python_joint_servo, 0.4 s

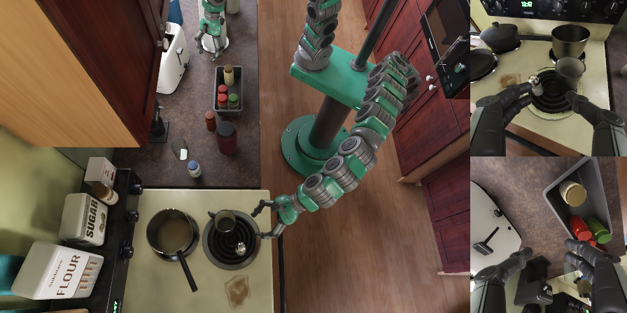R joints 26 2 12 22 -12 23 -124, 507 -501 205, 36 3 -93, -6 100 1, 49, tips 0 -34 145, 12 32 147, -12 33 147. L joints -31 19 20 6 16 17 34, 950 65 153, 67 -43 -61, -60 -80 -9, 52, tips 0 35 145, 12 -34 147, -12 -34 147. Camera 1142 144 1140, -32 -27 -91, -60 80 -3
right.servo_j([0.453, 0.043, 0.215, 0.378, -0.217, 0.394, -2.158])
right.gripper.move(0.049)
right.move_thumb(0.000, -0.034, 0.145)
right.move_index(0.012, 0.032, 0.147)
right.move_middle(-0.012, 0.033, 0.147)
left.servo_j([-0.549, 0.325, 0.351, 0.109, 0.279, 0.305, 0.587])
left.gripper.move(0.052)
left.move_thumb(0.000, 0.035, 0.145)
left.move_index(0.012, -0.034, 0.147)
left.move_middle(-0.012, -0.034, 0.147)

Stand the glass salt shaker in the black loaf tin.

right.servo_j([0.453, 0.043, 0.215, 0.377, -0.217, 0.395, -2.159])
right.move_thumb(0.000, -0.034, 0.146)
right.move_index(0.012, 0.033, 0.147)
left.servo_j([-0.374, 0.410, 0.265, 0.045, 0.618, 0.318, 0.479])
left.move_thumb(0.000, 0.035, 0.146)
left.move_index(0.012, -0.033, 0.147)
left.move_middle(-0.012, -0.033, 0.147)
